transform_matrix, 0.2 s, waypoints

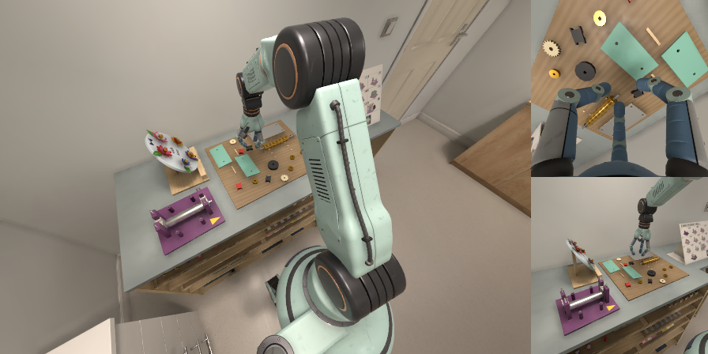R 549 -40 147, 0 2 -100, 97 25 0, 38, tips 0 -23 146, 31 18 146, -19 11 147. Base. Camera 33 176 691, 50 -27 -82, -47 -88 0
matrix: -0.250 0.968 0.000 0.549 0.968 0.250 0.018 -0.040 0.018 0.004 -1.000 0.147; gripper: 0.038; thumb: 0.000 -0.023 0.146; index: 0.031 0.018 0.146; middle: -0.019 0.011 0.147
base: 0.000 0.000 0.000

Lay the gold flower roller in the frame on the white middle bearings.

matrix: -0.242 0.970 0.007 0.573 0.970 0.242 0.010 -0.093 0.008 0.009 -1.000 0.131; middle: -0.020 0.011 0.147
